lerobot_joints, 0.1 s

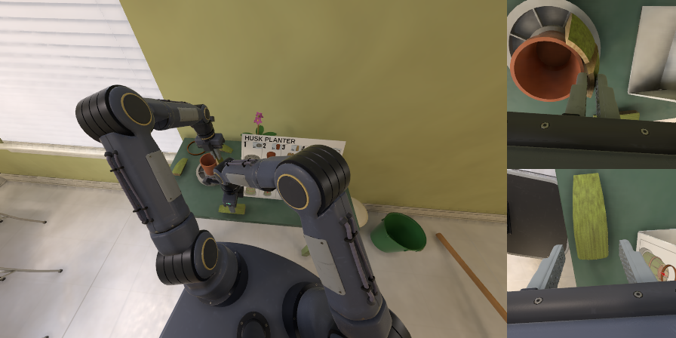R joints -59 64 -2 83 -12 50 -38, 313 217 83, 1 0 -100, 96 27 1, 63. L joints 23 28 2 90 -13 57 -5, 472 369 147, 3 -16 -99, 17 -97 16, 10. Torso joints 530. Base. Camera 42 29 736, 57 21 -80, 35 -94 0
{"right_j1.pos": -59.1, "right_j2.pos": 64.4, "right_j3.pos": -1.6, "right_j4.pos": 83.3, "right_j5.pos": -12.1, "right_j6.pos": 49.8, "right_j7.pos": -38.1, "right_grip.pos": 57, "left_j1.pos": 22.9, "left_j2.pos": 27.9, "left_j3.pos": 1.9, "left_j4.pos": 90.3, "left_j5.pos": -12.7, "left_j6.pos": 56.7, "left_j7.pos": -5.1, "left_grip.pos": 9, "t1.pos": 529.6, "forward.pos": 0.0, "left.pos": 0.0, "turn_left.pos": 0.0}

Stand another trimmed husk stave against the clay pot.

{"right_j1.pos": -59.1, "right_j2.pos": 64.4, "right_j3.pos": -1.6, "right_j4.pos": 83.3, "right_j5.pos": -12.1, "right_j6.pos": 49.8, "right_j7.pos": -38.1, "right_grip.pos": 57, "left_j1.pos": 23.1, "left_j2.pos": 28.3, "left_j3.pos": 1.8, "left_j4.pos": 90.8, "left_j5.pos": -12.7, "left_j6.pos": 55.7, "left_j7.pos": -5.2, "left_grip.pos": 0, "t1.pos": 529.6, "forward.pos": 0.0, "left.pos": 0.0, "turn_left.pos": 0.0}
